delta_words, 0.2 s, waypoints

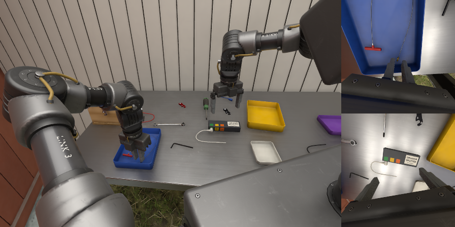R 215 442 688, 0 100 0, 96 0 27, 110. L -163 541 510, -1 100 0, 90 1 -43, 19. Camera 584, -4 55 83, 100 7 0

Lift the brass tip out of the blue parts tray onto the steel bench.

R right 0 L down 22 tipaway 0
